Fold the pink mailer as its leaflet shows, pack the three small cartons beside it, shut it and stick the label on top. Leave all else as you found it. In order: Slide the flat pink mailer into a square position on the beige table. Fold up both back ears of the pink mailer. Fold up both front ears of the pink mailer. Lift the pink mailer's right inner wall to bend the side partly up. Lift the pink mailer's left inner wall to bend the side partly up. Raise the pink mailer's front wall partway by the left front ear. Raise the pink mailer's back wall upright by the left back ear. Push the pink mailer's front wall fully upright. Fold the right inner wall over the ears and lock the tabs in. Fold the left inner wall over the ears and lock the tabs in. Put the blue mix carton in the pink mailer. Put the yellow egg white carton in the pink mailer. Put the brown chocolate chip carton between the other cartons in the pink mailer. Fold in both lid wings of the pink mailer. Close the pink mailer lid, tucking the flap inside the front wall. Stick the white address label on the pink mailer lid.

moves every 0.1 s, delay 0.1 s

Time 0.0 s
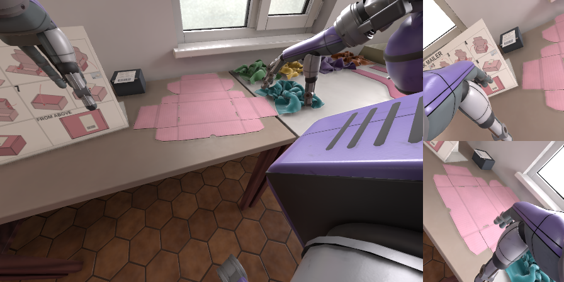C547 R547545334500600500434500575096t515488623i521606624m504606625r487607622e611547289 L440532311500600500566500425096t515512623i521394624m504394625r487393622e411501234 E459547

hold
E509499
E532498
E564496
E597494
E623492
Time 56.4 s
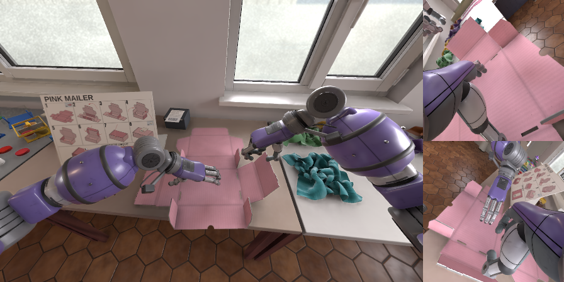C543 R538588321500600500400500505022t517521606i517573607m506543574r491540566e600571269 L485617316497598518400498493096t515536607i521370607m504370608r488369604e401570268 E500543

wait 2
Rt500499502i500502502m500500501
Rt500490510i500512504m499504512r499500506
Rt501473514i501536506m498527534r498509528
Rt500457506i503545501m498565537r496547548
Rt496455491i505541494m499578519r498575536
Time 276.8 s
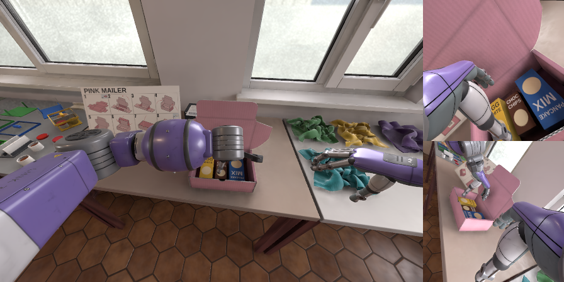C543 R579582302475595518437470572082t516499625i521594627m504598625r487598622e625519212 L505598334491599510492510401084t515503624i521407625m504402625r487404622e429557298 E506543

R494498527496513513500t499509499i500493499m500488500r500489500e504520514 L465481498502499484500t499487500i500513500m500512500r500511500
R495498527497513513500t499510500i500490500m500488500r500489500 L464482500502499484500t500487500i500512500m500512500r500511500
R495497526497514513500t500511500i500490500m500488500r500489500 L464485501502498484500t500487500i500512500m500512500r500512500
R494498526497514513500t500511500i500489500m500488500r500488500 L463487503502498484500t500489500i500505500m500512500r500512500
R494498526497513513500t500509500i500489500m500490500r500489500 L462489504502499484500t500492500i500505500m500510500r500505500e453487460
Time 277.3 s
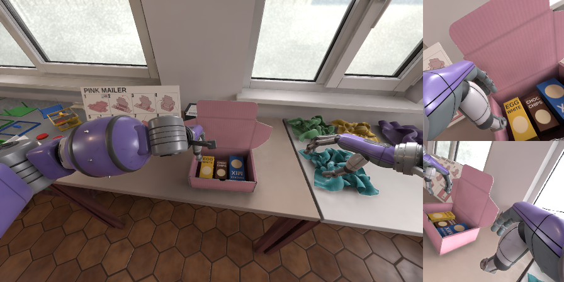C543 R576580316457588519466464587051t515515625i521582626m504580625r487581622e627533218 L487588334520597515499515401045t515483624i521426625m504421625r487422622e401555282 E506543

R494498526496513513500t500502500i500495500m500495500r500494500 L462490506502499484500t500499500i500503500m500501500r500505500e458484458
R494498526496514513500t500502500i500495500m500497500r500496500 L463491508502498484500t500501500i500502500m500501500e464484458
R494498526497514513500t500502499i500497499 L464492510502498484500t500500499m500501500
R494498526497513513500t501508498i500494499m500497499 L465492514503499484500t500494499i500503499m500504499
R494498525496513512500t500501500i500498500m500499500 L470491519503499484500t500499500i500501500m499500500
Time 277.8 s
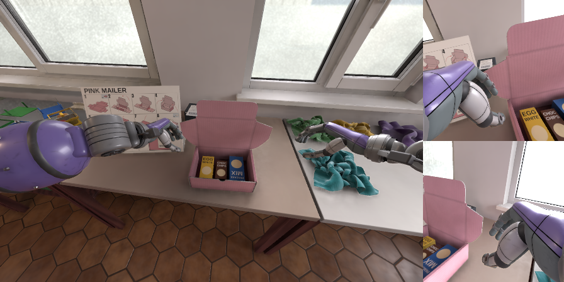C543 R572579329444579525494465594036t515521624i521572626m504572625r487572622e625547224 L470583337545587519506518402036t515480624i521429625m504427625r487429622e385548264 E506543

R494499525496513512500t500503500i500498500m500499500 L476492525502498484500t500497500i500503500m500501500
R494499526497514513500t500497501i500502500m500501500 L482492530503498484500t500501501i500498501
R494499526497514513500 L489493533503498484500m500501500
R494498526496514513500t500498500 L496494535503499484500i500498500
R496498519497510510500 L500496528502499488500
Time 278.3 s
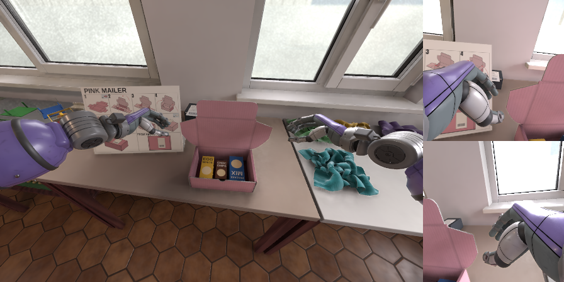C543 R568578344434566535524474594032t515523624i521570625m504571625r487571622e620559234 L459578352568569525514520403033t515477624i521429626m504429625r487429622e382546258 E506543

R498500509499505505500 L500498514
hold
L500500499
hold
R493502502501501500500 L508503499501499500500
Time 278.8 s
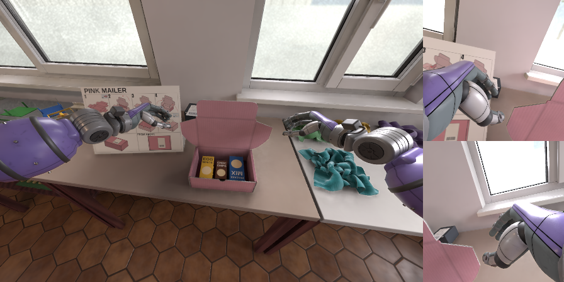C543 R567577349431561540535479591034t515523624i521571625m504571625r487571622e617564238 L459577359575561526517521404033t515477625i521429625m504429625r487429622e384548262 E506543

R481506503503501500500 L520507496503497500500
R473508504504501500500 L527508495504497499500
R472507503 L527506496503498499500e511522506
R475506503 L524505498502499500500e511516508
R476505502501500500500 L524505498e512516509
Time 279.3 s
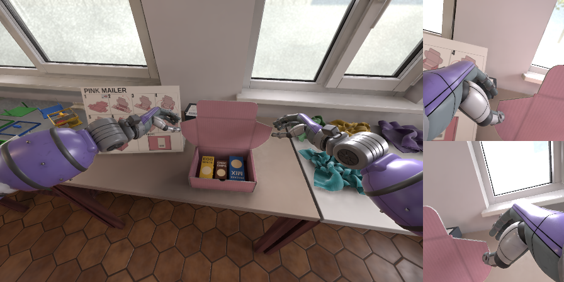C543 R557580350432559543536476590034t515523624i521571625m504571625r487571622e611573240 L469580358574559532521524405033t515477625i521429625m504429625r487429622e388557264 E506543

R481504502 L519504498e510513507
R491502501 L509502499e505506504
Le501501501
hold
hold
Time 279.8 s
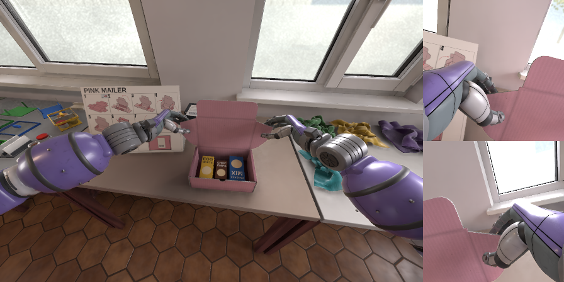C543 R550581351432559544536475590034t515523624i521571625m504571625r487571622e607578243 L476581357574559532521525406033t515477625i521429625m504429625r487429622e391562266 E506543

Rt500504500i500496500m500496500r500494500 Lt500494500i500505500m500505500r500506500
L500500500
Rt500504500i500496500m500496500r500494500 Lt500494500i500505500m500505500r500506500
Rt500504500i500496500m500496500r500494500 Lt500495500i500505500m500505500r500506500
Ri500496500m500496500r500494500 Lt500495500i500505500m500505500r500506500
Rt500503500i500496500m500496500r500494499 Lt500495500i500505500m500505500r500506500
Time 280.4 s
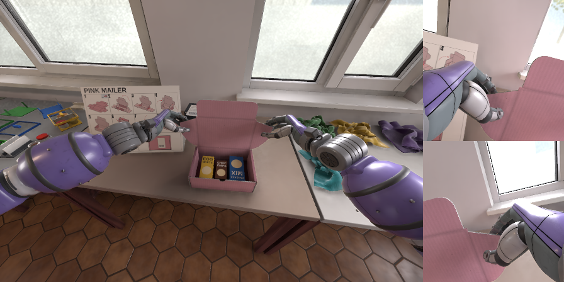C543 R550581351432559544536475590024t515527624i521566625m504566625r487564622e607578243 L476581357574559532521525406020t515470625i521435625m504435625r487436622e391562266 E506543

Rt500504500i500496500m500496500r500494499 Lt500495500i500505500m500505500r500506499
Ri500496500m500496500r500494500 Lt500495500i500505500m500505500r500506499
Rt500504500i500496500m500496500 Lt500495500i500506500m500505500r500506500
Rt500504500i500496500m500496500r500495500 Lt500494500i500506500m500505500r500505500
Rt499504500i500496500m500496500 Lt500499500i500506500m500505500r500499500
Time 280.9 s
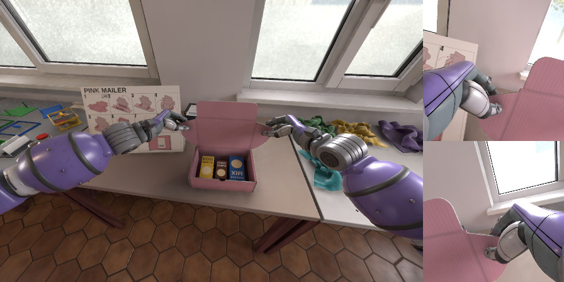C543 R550581351432559544536475590011t516533624i521559625m504559625r487555622e607578243 L476581357574559532521525406004t515463625i521444626m504444625r487445622e391562266 E506543

Rt499504500i500496500m500495500r500499500 Lt500497499m500503500r500501499
Rt500504500i500495500m500495500 Lt500489496i500505498m500501499r501503499
Rt500499500i500495500m500495500 Lt501481493i499508496m500502498r501502499
R500500500t500501500i500498500m499500500r500499499 Lt502476490i499511494m501504497r501503499
Rt501509497i500497498m500499499r500498499 Lt502478492i499511495
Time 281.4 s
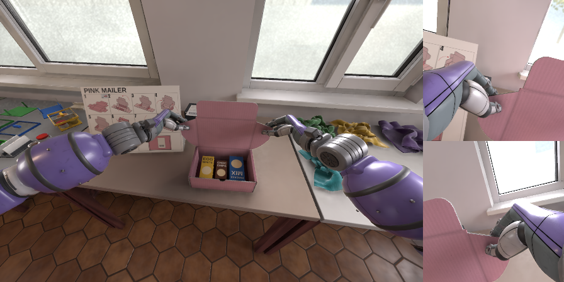C543 R550581351432559544536475590002t515536625i521553626m504553625r487554622e607578243 L476581357574559532521525406000t515461625i521447626m504446625r488446622e391562266 E506543

Rt501516495i499493497m500497498r501497499
Rt502520492i499490495m500495497r501497499 Lt502480492
Rt502518493r501496498 Li498512495r500504498
Rt502518493i499489495m500495497
Rm501495498
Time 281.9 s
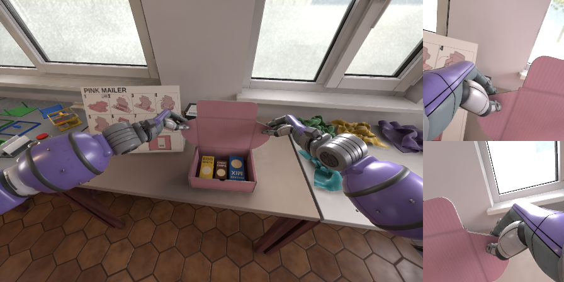C543 R549581351432559544536475590000t515539624i521553625m504552625r488552622e607578243 L476581357574559532521525406000t516459624i521446626m505446625r488446622e391562266 E506543

Rr500498499
hold
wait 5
R499500498501504499500 L500500498501495500500
R498500496504511499500 L501501496504488500500
R498501494506517499500 L501501494506483499500
